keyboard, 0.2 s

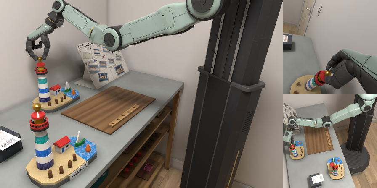R -483 359 1123, 0 100 0, -97 0 -26, 18, tips 19 38 148, 31 75 150, 8 74 149, -13 48 79. Base. Camera 634, 3 43 90, 100 -6 0

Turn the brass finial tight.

> s1 e14 x17 thumb 2 12 -5 index -1 -6 -2 middle -1 -6 -2 ring 0 -1 -1
